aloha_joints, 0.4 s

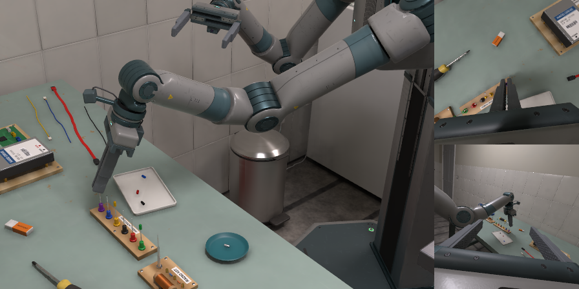R joints 20 22 -10 127 -101 60 -33, 556 -43 263, 38 92 -7, 92 -37 11, 128. L joints 53 -7 29 76 -22 -97 162, 807 359 80, 39 6 -92, 16 -99 0, 5. Torso joints 719. Camera 668 1454 828, -9 -85 -51, -99 10 1
[0.920, -0.117, 0.503, 1.323, -0.390, -1.699, 2.826, 0.04, 0.350, 0.388, -0.181, 2.221, -1.764, 1.053, -0.573, 1.00, 0.719]

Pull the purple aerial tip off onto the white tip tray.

[0.958, -0.146, 0.551, 1.337, -0.448, -1.716, 2.785, 0.00, 0.352, 0.388, -0.180, 2.223, -1.765, 1.054, -0.570, 1.00, 0.718]
